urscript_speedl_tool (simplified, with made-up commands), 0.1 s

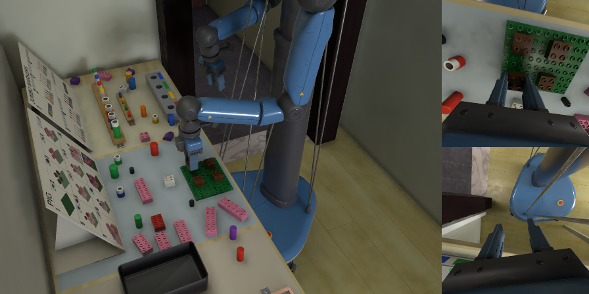R -16 968 1456, 14 98 13, 68 0 -73, 46. L -94 1013 1058, 0 100 0, 38 0 -92, 30. Base. Camera 1056, 0 67 75, 100 0 0

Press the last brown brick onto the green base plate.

right: speedl(in_tool([0.000, 0.000, 0.000, 0.00, 0.00, 0.00]), a=5)
right: rq_move(130)
left: speedl(in_tool([0.000, 0.000, 0.000, 0.00, 0.00, 0.00]), a=5)
left: rq_move(252)
set_base([0.000, 0.000, 0.00])
